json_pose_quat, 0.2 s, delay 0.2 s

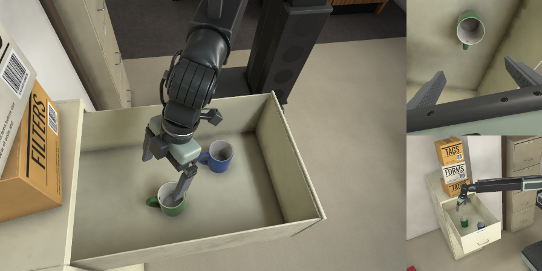R 512 845 245, 28 16 -95, -49 87 0, 110. Camera 483 1083 791, -13 -51 -85, -98 17 5
{"arm": {"position": [0.512, 0.845, 0.245], "rotation": [0.159, -0.252, 0.954, 0.043], "gripper": 0.110}}

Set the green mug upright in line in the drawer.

{"arm": {"position": [0.512, 0.844, 0.197], "rotation": [0.160, -0.252, 0.954, 0.043]}}
